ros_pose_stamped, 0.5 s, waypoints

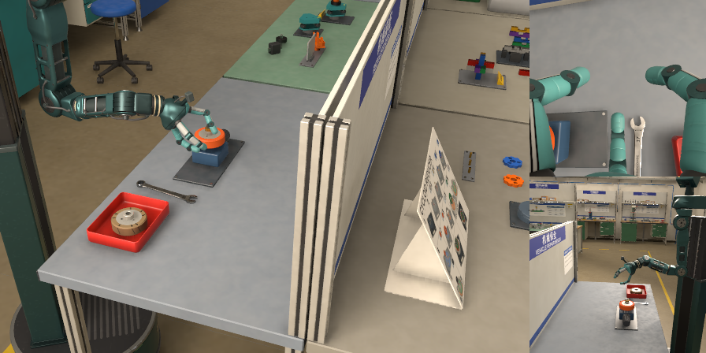R 453 -191 201, 66 -34 -66, -73 -48 -48, 70, tips 0 -43 151, 38 22 151, -37 22 151. Base. Camera 261 -1657 1059, 21 81 -55, 97 -24 2
pose: {position: {x: 0.4525, y: -0.1912, z: 0.2013}, orientation: {x: -0.759, y: 0.506, z: -0.407, w: 0.045}}
gripper: {position: 0.0703}
thumb: {thumb_x: 0.0000, thumb_y: -0.0435, thumb_z: 0.1510}
index: {index_x: 0.0378, index_y: 0.0218, index_z: 0.1514}
middle: {middle_x: -0.0374, middle_y: 0.0216, middle_z: 0.1512}
base: {forward: 0.0000, left: 0.0000, turn_left: 0.000}

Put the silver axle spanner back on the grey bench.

pose: {position: {x: 0.4531, y: -0.1911, z: 0.1995}, orientation: {x: -0.759, y: 0.506, z: -0.406, w: 0.045}}
gripper: {position: 0.0699}
thumb: {thumb_x: 0.0000, thumb_y: -0.0429, thumb_z: 0.1511}
index: {index_x: 0.0380, index_y: 0.0213, index_z: 0.1515}
middle: {middle_x: -0.0375, middle_y: 0.0213, middle_z: 0.1513}
